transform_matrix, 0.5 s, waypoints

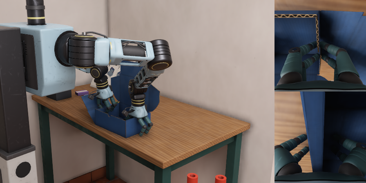R 454 -127 5, 0 1 -100, 6 100 1, 58, tips 19 -38 120, 19 36 119, -19 36 119, -19 -37 120. L 472 93 52, 21 -1 -98, 8 100 0, 0, tips 18 4 128, 19 -11 128, -19 -7 126, -19 8 127. Base. Camera -605 -1077 611, 71 64 -28, 67 -74 0
right matrix: -0.998 0.063 0.003 0.454 0.063 0.998 0.007 -0.127 -0.003 0.007 -1.000 0.005; gripper: 0.058; thumb: 0.019 -0.038 0.120; index: 0.019 0.036 0.119; middle: -0.019 0.036 0.119; ring: -0.019 -0.037 0.120
left matrix: -0.975 0.080 0.210 0.472 0.078 0.997 -0.015 0.093 -0.210 0.002 -0.978 0.052; gripper: 0.000; thumb: 0.018 0.004 0.128; index: 0.019 -0.011 0.128; middle: -0.019 -0.007 0.126; ring: -0.019 0.008 0.127
base: 0.000 0.000 0.000

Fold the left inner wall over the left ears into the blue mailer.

right matrix: -0.998 0.062 0.001 0.454 0.062 0.998 -0.002 -0.126 -0.001 -0.002 -1.000 0.002; gripper: 0.065; index: 0.019 0.043 0.122; middle: -0.019 0.044 0.121; ring: -0.019 -0.038 0.120
left matrix: -0.977 0.073 0.202 0.472 0.070 0.997 -0.023 0.101 -0.203 -0.008 -0.979 0.123; gripper: 0.054; thumb: 0.018 0.035 0.131; index: 0.019 -0.036 0.131; middle: -0.019 -0.034 0.131; ring: -0.019 0.035 0.131
